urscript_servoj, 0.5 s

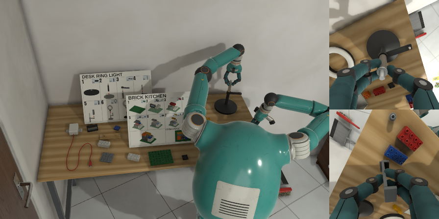R joints 94 61 -62 132 86 -84 -58, 379 -81 109, 9 18 -98, -86 51 2, 0, tips 0 -8 145, 12 8 146, -12 8 146. L joints 121 33 -82 45 103 -96 123, 637 81 200, -1 0 -100, -9 -100 0, 7, tips 0 12 144, 12 -13 146, -12 -11 146. Torso joints 422. Base. Camera -1043 156 1416, 73 15 -67, 22 -97 3
servoj([1.6370, 1.0592, -1.0781, 2.2979, 1.5019, -1.4632, -1.0093]) # right
rq_move(255) # right
set_thumb([0.000, -0.008, 0.145]) # right
set_index([0.012, 0.008, 0.146]) # right
set_middle([-0.012, 0.008, 0.146]) # right
servoj([2.1113, 0.5772, -1.4250, 0.7877, 1.7892, -1.6707, 2.1482]) # left
rq_move(241) # left
set_thumb([0.000, 0.012, 0.144]) # left
set_index([0.012, -0.013, 0.146]) # left
set_middle([-0.012, -0.011, 0.146]) # left
set_torso([0.422])
set_base([0.000, 0.000, 0.0000])

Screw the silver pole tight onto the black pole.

servoj([1.6359, 1.0601, -1.0781, 2.2978, 1.5018, -1.4623, -1.0107]) # right
set_thumb([0.000, 0.018, 0.129]) # right
set_index([0.012, -0.017, 0.132]) # right
set_middle([-0.012, -0.016, 0.132]) # right
servoj([2.0986, 0.5941, -1.3964, 0.8232, 1.7655, -1.6739, 1.0706]) # left
rq_move(255) # left
set_thumb([0.000, -0.011, 0.132]) # left
set_index([0.012, 0.007, 0.137]) # left
set_middle([-0.012, 0.008, 0.137]) # left
